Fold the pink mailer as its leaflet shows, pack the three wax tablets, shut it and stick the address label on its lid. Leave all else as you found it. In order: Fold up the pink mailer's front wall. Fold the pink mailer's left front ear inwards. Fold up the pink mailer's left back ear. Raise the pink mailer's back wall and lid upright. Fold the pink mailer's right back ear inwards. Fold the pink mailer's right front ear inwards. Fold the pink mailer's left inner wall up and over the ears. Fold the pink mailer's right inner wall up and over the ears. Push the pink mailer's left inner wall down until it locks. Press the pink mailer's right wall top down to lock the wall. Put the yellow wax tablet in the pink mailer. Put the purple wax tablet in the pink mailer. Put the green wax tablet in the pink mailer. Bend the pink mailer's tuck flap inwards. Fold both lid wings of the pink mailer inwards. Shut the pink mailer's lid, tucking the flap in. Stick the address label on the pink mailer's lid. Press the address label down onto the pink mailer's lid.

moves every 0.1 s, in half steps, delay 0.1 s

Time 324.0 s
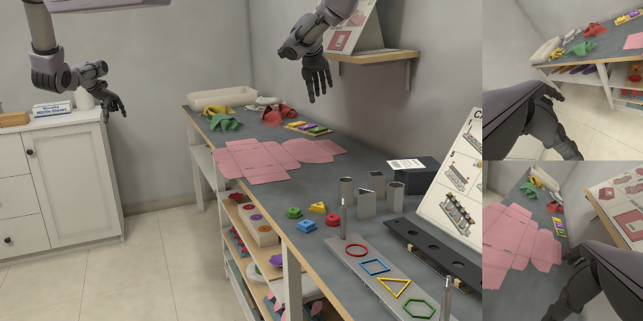C519 R552561561511599494521504598096t515488623i526605624m505606625r484606622l460602603e556481465 L363587656505600496461498408065t515508624i525401626m505456574r489460567l473462560e354529557

R542558469475492489500 L586580371501546479500i499510495
R520568472472486497500 L591572359504546473500t500496499i499510490
R497578477470478504500 L596564347508546469500t500499497i500510487
R466582489472468511500 L593550342513540467500t500496493i499509489
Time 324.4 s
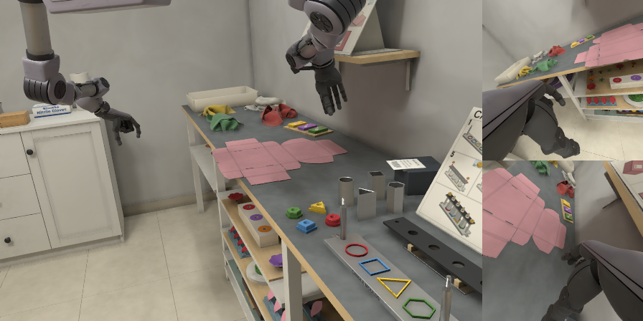C519 R562573555520595477516520597096t515488623i526605624m505606625r484606622l460602603e544499464 L382604630517598494433507426045t515496625i524415621m505456574r489460567l473462560e355534540

R439582504476460521500 L592534340518534465500t500492488i500504493
R408578524483450531500 L589516343521528462500t500490485i500503497
R384570542491440537500 L584502346524522462500t500492493i500501499
R364556562500432540500 L576486356525514463500t500493502i499509498m500500498r500500498l500500498
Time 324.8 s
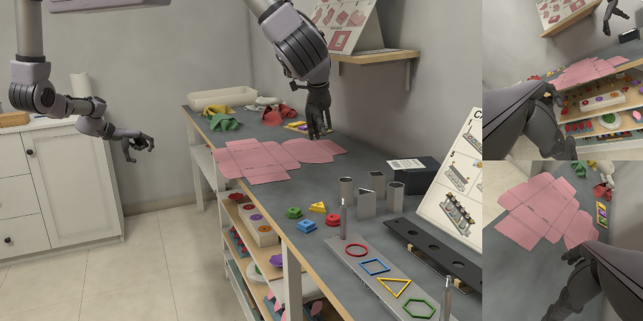C519 R550591554514593465485537592096t515488623i526605624m505606625r484606622l460602603e527520473 L402611598539592499421533448033t515488614i524424609m505456574r489460567l473462560e356536518

R353540576510430541500 L567476369527506467500t500500498i500501500m500501500r500500499l500500501
R346520586521430541500 L557466387527500470500t500501499i500501500m500500501l500500501
R350502588528432540500 L545462404525494475500t501495495i500503499m500500499r500500499l500500499
R350486590534434540500 L535458417523490477500t500499498i500498501m500499500r500500501l500500499
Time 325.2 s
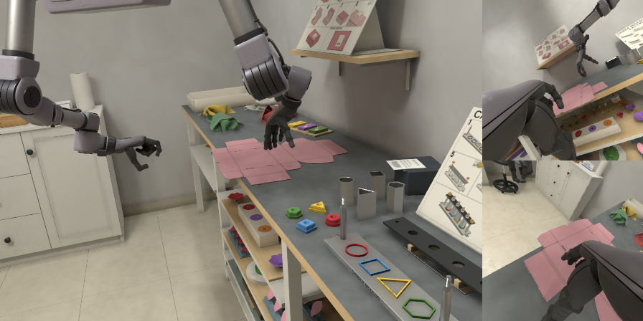C519 R519600569502597475434520573096t515488623i526605624m505606625r484606622l460602603e509533492 L418606571558580514429559461027t516484611i523427609m505457574r489460565l473462560e358532496

R357474589538440538500 L525456429521488482500i500497501l500500499
R361462585542444537500 L520456438521486484500m500500501l500500501
R374456575542450531500 L514458449518484487500
R424470545528468520500 L507474470510490493500
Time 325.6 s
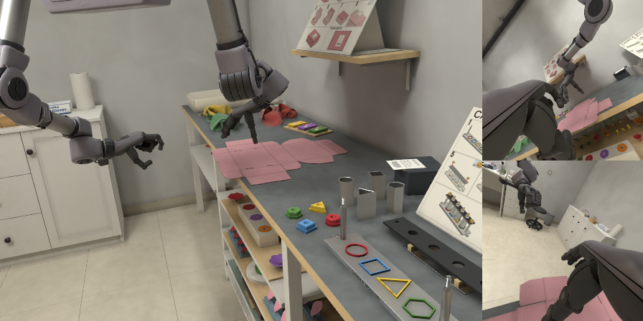C519 R486595589480598498408482536096t515488623i526605624m505606625r484606622l460602603e494537510 L424597556566568532440573467026t516482609i523425610m505456574r489460566l473462559e359525481

R476490516
L503500500
R503502497
hold
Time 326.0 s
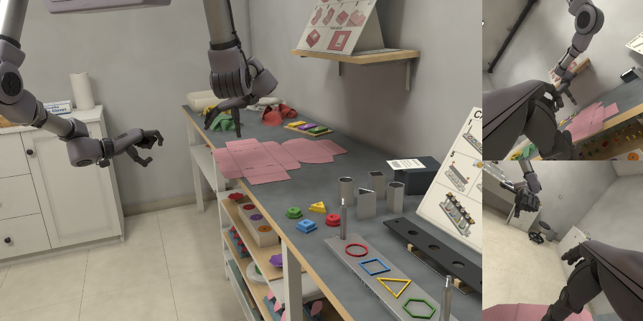C519 R476590595471596506406471519096t515488623i526605624m505606625r484606622l460602603e489536516 L425593552566565538444576468027t516482609i523425610m505456574r489460566l473462559e359522477

R501502499 B502502496
B505506488
B509511479
B513516470
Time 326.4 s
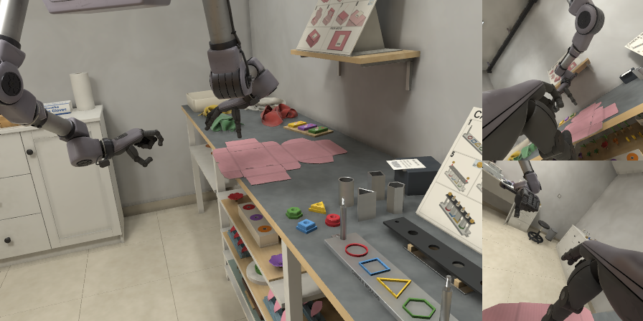C519 R477591595472596507407471522096t515488623i526605624m505606625r484606622l460602603e488536516 L425593554567565537443576469027t516482609i523425610m505456574r489460566l473462559e357522481

B516521461
B520524453
B523528445
B526531440
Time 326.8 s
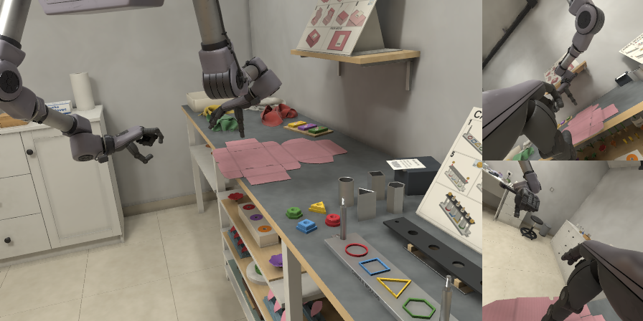C519 R480591597472596510410471531096t515488623i526605624m505606625r484606622l460602603e484536517 L424593561570565530440576475027t516482609i523425610m505456574r489460566l473462559e349522495

B529534434
B532536429
B534539422
B535540420
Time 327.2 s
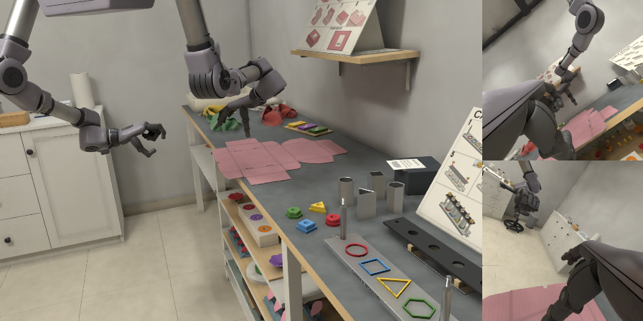C519 R486591600475596515417471548096t515488623i526605624m505606625r484606622l460602603e475536521 L425593576575565516437576486027t516482609i523425610m505456574r489460566l473462559e339522524

B536541419
B538542415
B538543415
B537542416
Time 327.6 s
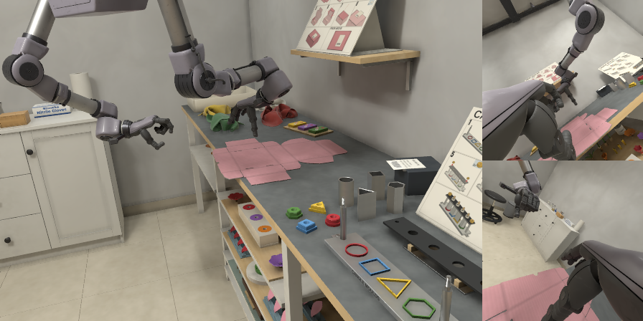C519 R495591602479596521431471566096t515488623i526605624m505606625r484606622l460602603e465536528 L429593593576565498435576502027t516482609i523425610m505456574r489460566l473462559e333522564

B536541418
B536541419
B534538424
B532536428
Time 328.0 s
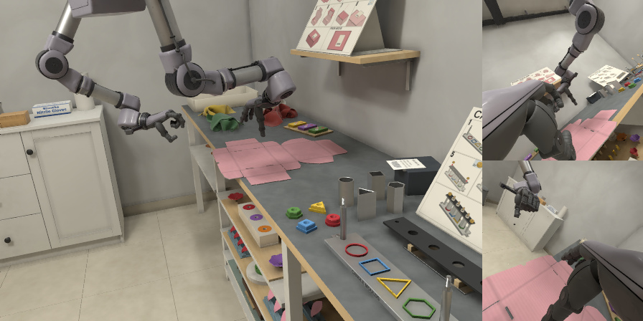C519 R504591602485596525449471581096t515488623i526605624m505606625r484606622l460602603e456536537 L438593610573565479438576518027t516482609i523425610m505456574r489460566l473462559e338522604

B530535431
B526531439
B523528445
B520525451
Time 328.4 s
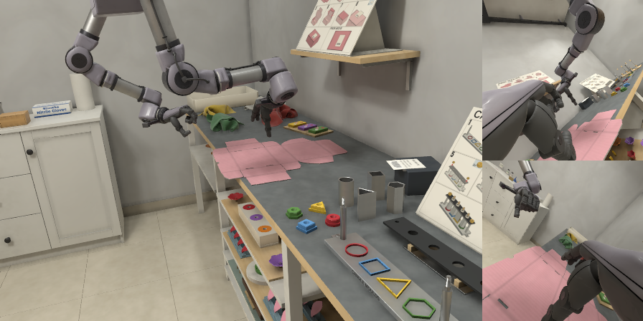C519 R511591601490596528467471590096t515488623i526605624m505606625r484606622l460602603e452536547 L448593621568565465443576530027t516482609i523425610m505456574r489460566l473462559e349522636

B517521459
B514517468
B510512477
B506507487
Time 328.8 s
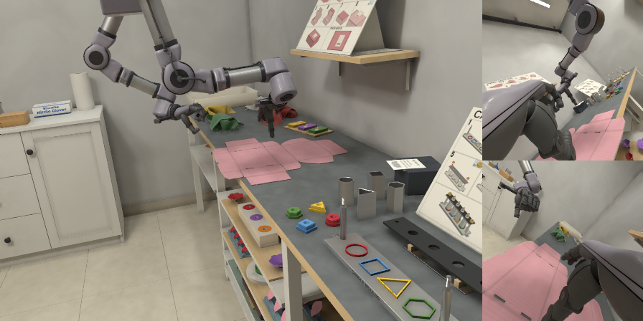C519 R515591599493596529478471593096t515488623i526605624m505606625r484606622l460602603e450536552 L455593627563565457447576537027t516482609i523425610m505456574r489460566l473462559e359522654

B502503494
hold
hold
hold
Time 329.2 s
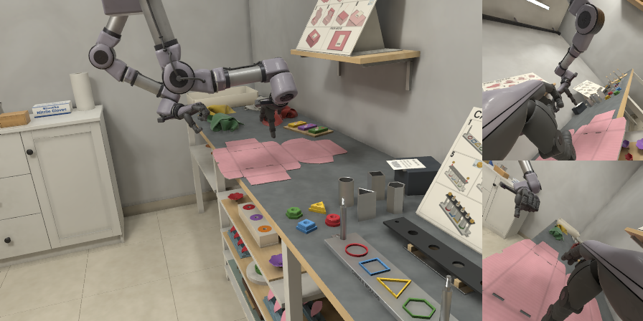C519 R516591598494596529480471594096t515488623i526605624m505606625r484606622l460602603e449536554 L457593627562565455448576538027t516482609i523425610m505456574r489460566l473462559e361522657

hold
hold
hold
R500504500 L500504500
R500518500e500518500 L500518500e500518500
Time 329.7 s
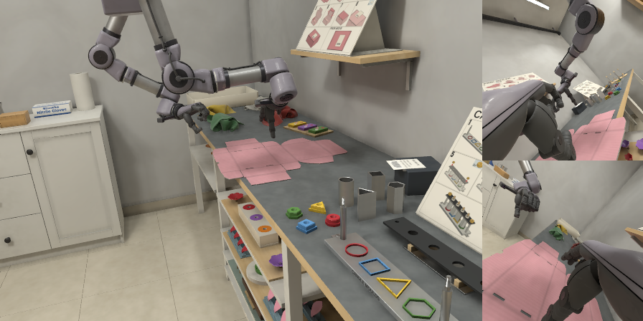C519 R516591598494596529480471594096t515488623i526605624m505606625r484606622l460602603e449536554 L457593627562565455448576538027t516482609i523425610m505456574r489460566l473462559e361522657

R500534500e500536500 L500534500e499534499
R500548500e500546500 L500548500e500546500
R500552500e501542501 L500552500e507548501
R500548500e501542501 L500548500e504544501
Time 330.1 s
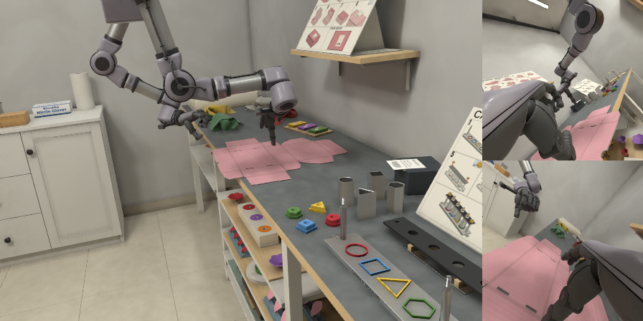C519 R516599598494596529480471594096t515488623i526605624m505606625r484606622l460602603e449542554 L457601627562565455448576538027t516482609i523425610m505456574r489460566l473462559e361529657

R500542500e500542500 L500542500e500542500
R500542500e500542500 L500542500e500542500
R500540500e500542500 L500540500e500540500
R500538500e499542499 L500538500e497540500
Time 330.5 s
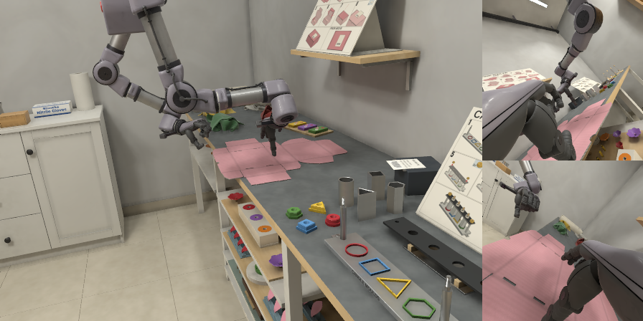C519 R516609598494596529480471594096t515488623i526605624m505606625r484606622l460602603e450551554 L457611627562565455448576538027t516482609i523425610m505456574r489460566l473462559e362538657

R500528500e496542499 L500528500e492536497
R500514500
hold
L500500500
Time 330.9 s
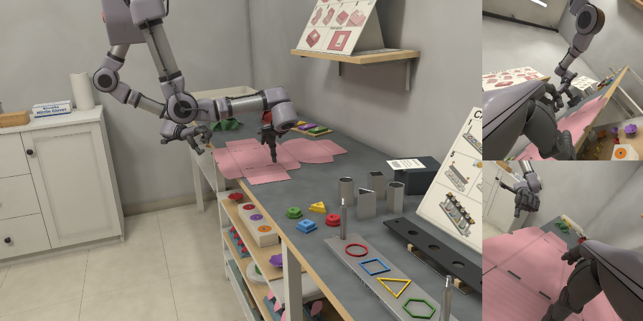C519 R516613598494596529480471594096t515488623i526605624m505606625r484606622l460602603e449559554 L457615627562565455448576538027t516482609i523425610m505456574r489460566l473462559e361545657

hold
hold
hold
Rt517509502i501507497m500503500r500501500
Rt548539497i502520490m500516497r499508497l500502499
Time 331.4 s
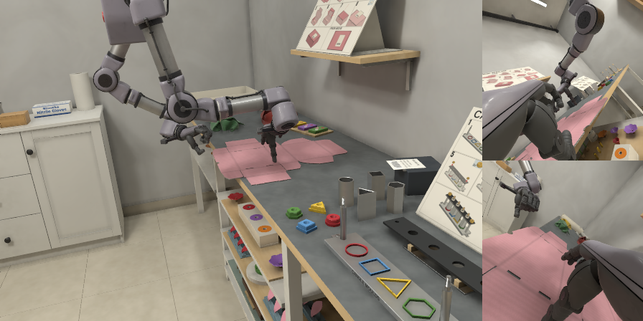C519 R516613598494596529480471594096t518489624i526606624m505607625r484606622l460602603e449558554 L457615627562565455448576538027t516482609i523425610m505456574r489460566l473462559e361545657

Rt560569479i503529482m500529491r498521491l499507496
Rt539589459i504531476m500538481r497526486l497514489
Rt500581455m500530481r497527481l497515487
Rm500516488r498517486l497514486
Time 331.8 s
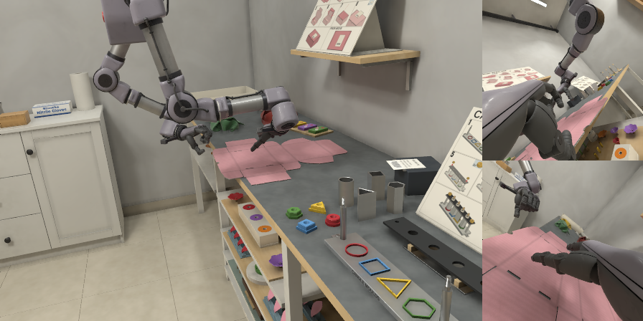C519 R516613598494596529480471594059t581565596i529636605m505641613r482629611l458610598e449558554 L457615627562565455448576538027t516482609i523425610m505456574r489460566l473462559e361545657

Rt481523488m500507493r499511490
Rt491507497i500504496r499505495
R500506503t493505498 L503504500
R500530520m500501499 L516526501497496494500
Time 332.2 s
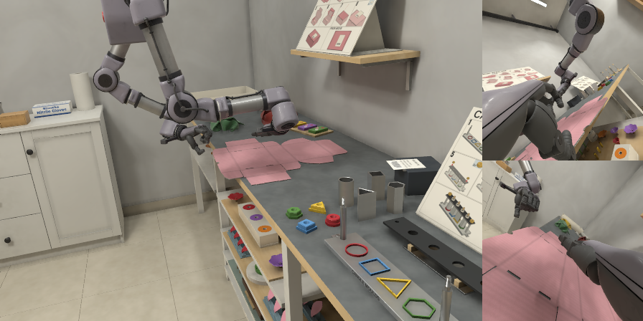C519 R516613598494596529480471594031t560601576i530642599m505653603r480644598l456619589e449558554 L457615627562565455448576538027t516482609i523425610m505456574r489460566l473462559e361545657

R501556541 L528548503493494490500
R503568554i500501498 L527558507490494487500
R503570551 L520552508492494489500
R500574537i500500499 L521530507
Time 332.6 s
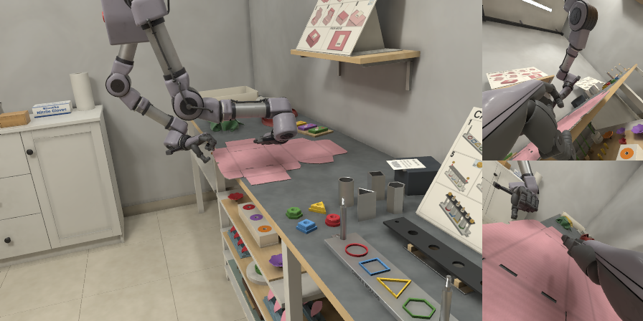C519 R516625607494596529480471594029t556604574i530643597m505653602r480645598l456619589e453558560 L462625628568558454452582532027t516482609i523425610m505456574r489460566l473462559e371551659

R500578525 L530510504
R501556513 L534498506500500500500
R500530503 L531498506
R497522500
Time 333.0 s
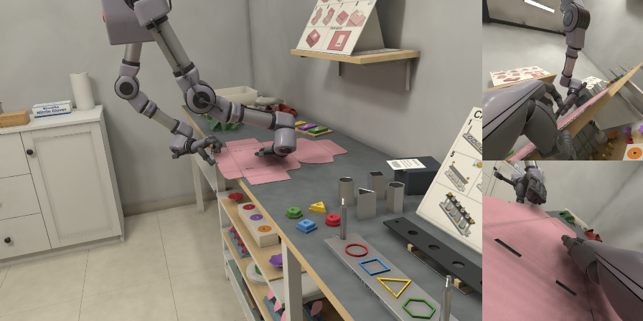C519 R517638611494596529480471594029t556604574i530643596m505654602r480645598l456619589e462554565 L468627630570556455453583530027t516482609i523425610m505456574r489460566l473462559e379554661

R499522499 L504500501
R497518500i500499502
Ri500499502m500496505l500502497 L499500501
R496510499r500497504
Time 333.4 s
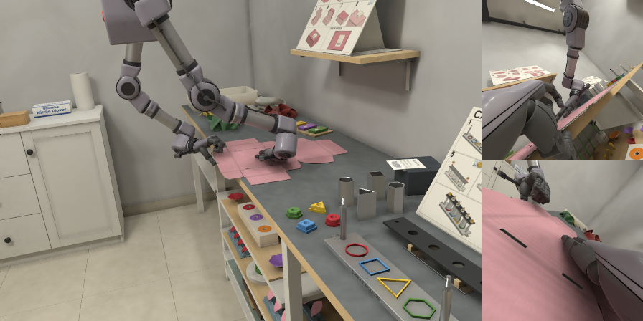C519 R517640611495595531480468593032t556604574i531646594m505657598r480647595l456621587e466553565 L469627630569556455453583530027t516482609i523425610m505456574r489460566l473462559e380555661

Ri500497504m500495506l500502497
Rm500494507r500496505l500502497
Rl500502496
Rm500493508l500502496 L499494501
Rm500493508l500502496 L499484501
Ri500497504m500492509l500500498 L500470500500502500500
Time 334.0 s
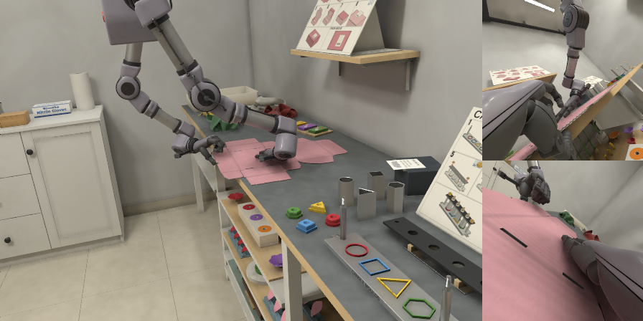C519 R517640611494595532480468592032t556604574i531645594m505656599r480646596l456621587e466553565 L469626630569556455453583530027t516482609i523425610m505456574r489460566l473462559e380555661

Ri500496504l500500499 L503456500501504501500
Rm500491510 L513448501504506507500
Ri499495505m500491510r500496504 L525444503507510510500
Ri499493508m500491510 L541446504508512511500
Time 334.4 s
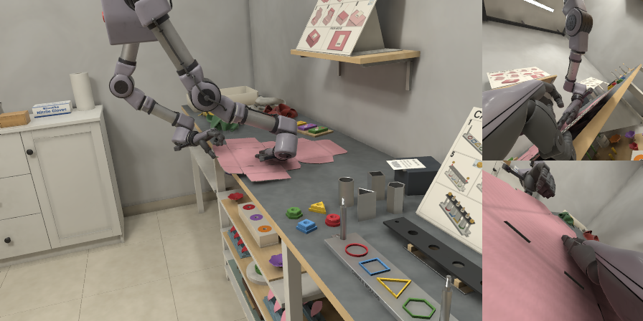C519 R517640612494594533480467592031t556604574i531646594m505655600r480645597l456620588e466553565 L470619630567558454452581533028t516483609i523425610m505456574r489460566l473462559e373552660

Ri499494507m500491509r500497503 L555454507511512511500t499498499
L564466507511512511500t498498498
Ri499493508 L568480509510512510500t497497498
L568494509507512507500t495497499
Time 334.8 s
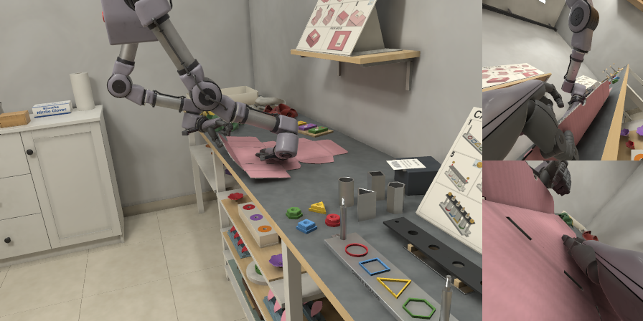C519 R517639612493594533481466592030t556604574i531645595m505654601r480643599l456620589e467552565 L479610631557567452448574543029t519484609i523425610m505456574r489460566l473462559e374552656

Ri499492508m500491509r500499501 L562504509504510504500t495497499
Ri499492509 L552512507503510500500t495497499
L540518506501510499500t495497500
R494514494490500499500i499493507 L530518504
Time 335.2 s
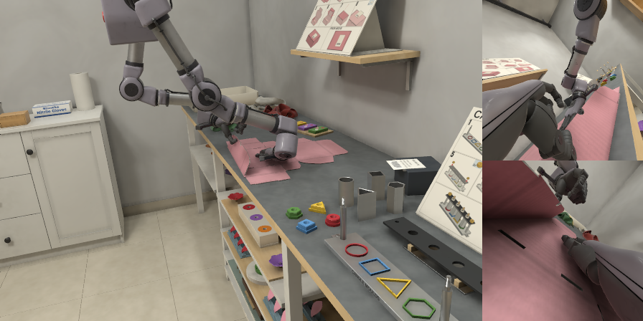C519 R517640612494594533481467592029t556604574i530643597m505654601r480645597l456620588e466553565 L491610633551571451449571549027t516482607i523425610m505456574r489460566l473462559e386556657

Ri499493507l499502497 L521516504500504500500
Rm500491510l499503496 L514514503t498499500
Rl499503497 Lt498500500
hold
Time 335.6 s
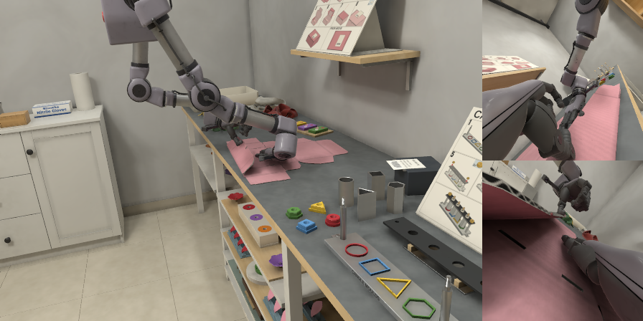C519 R517640612494594533481466592029t556604574i530643597m505654601r480644598l456620588e466553565 L495613634549571449450570550025t516480608i523425610m505456574r489460566l473462559e392558659

Ri499494506 Lt496501500
Rl500501498 Lt496502500
Rm500491509 L508508497
Ri499494507l500499500 L510512499
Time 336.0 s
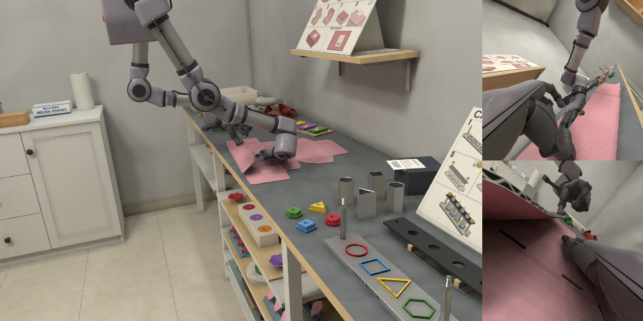C519 R517640612494594533481466592029t556604574i530643597m505654601r480644597l456622585e466553565 L495613634548572450449570551025t516480608i523425610m505456574r489460566l473462559e392558659

L510514499
Rm500490510r500499502l500500501 Lt495502500
Lt495502500
Ri499494506 Lt494502500
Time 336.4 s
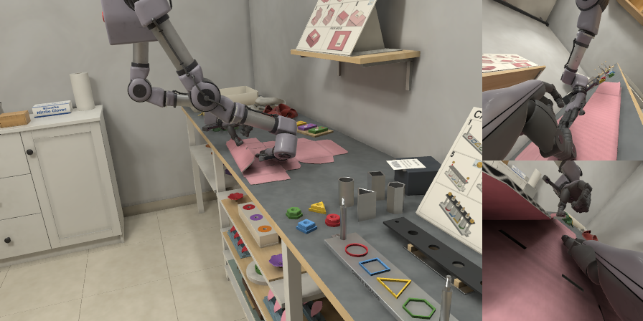C519 R517640612494594533481466592029t556604574i530643597m505654601r480645597l456622585e466553565 L495613634548572450449569551025t517480608i523425610m505456574r489460566l473462559e392558659

Ri499495506r500499501l500500499
Rr500498502l500499500 Lt494501499
hold
Rr500499501l500499501
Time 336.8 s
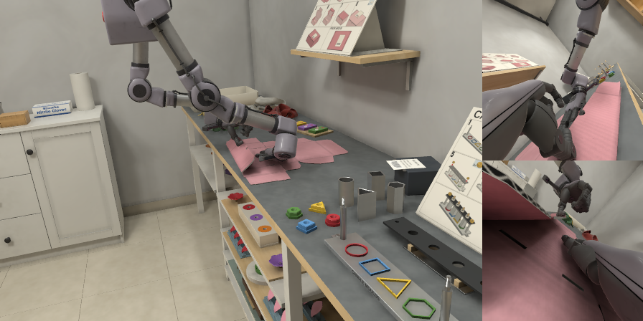C519 R517640612494594533481466592030t556604574i530644597m505654601r480645597l456621587e466553565 L495613634548572451449569551025t517480608i523425610m505456574r489460566l473462559e392558659

Ri499495505r500499501l500502497 L508510497
Ri499494506m500489511 Lt494501500
Ri499495505r500498502l499503496
Ri499495504l499503496 Lt493501500
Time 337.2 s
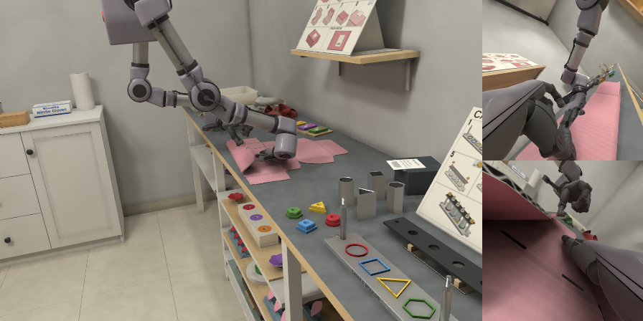C519 R517640612494594533481466592029t556604574i530643597m505654601r480645597l456620588e466553565 L495613634548572451448569551025t517480607i523425610m505456574r489460566l473462559e392558659

Ri499495505
Ri499494505l500499500 Lt494500499
Ri499494506
hold
Ri499493506m500489511l499503495
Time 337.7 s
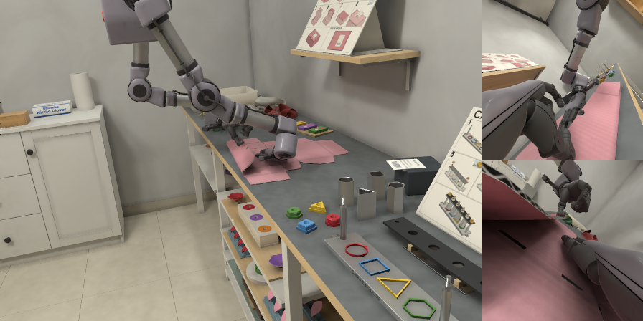C519 R517640612494594533482466592029t556604574i530642597m505654602r480645598l456619589e466553565 L495614634548572450449569551024t515480607i523425610m505456574r489460566l473462559e392558659

Ri499493507
Rl499504494 Lt495500500
Ri499494506l499503496
Rl500502497 Lt496500500
Ri499494507m500489511l500499501
Lt496499500
Rl500499501
Ri499495505l499503496 Lt497499500
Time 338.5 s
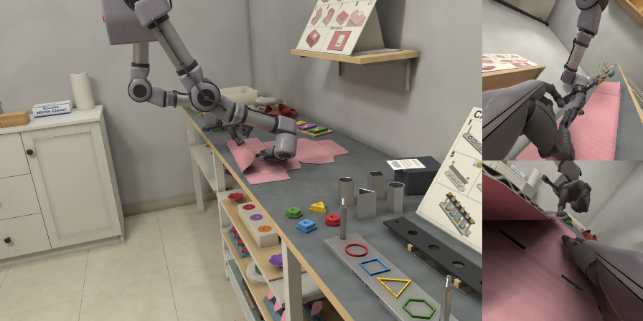C519 R517640612494594533482466592029t556604574i530642598m505653602r480644598l456619589e466553565 L495614634548572450449569551024t515479607i523425610m505456574r489460566l473462559e392558659

Ri499496505l499504495
Rl499504494 L494500494
L473484490
Ri499496504l500499500 L448478501
L421484528497506497500t499499500
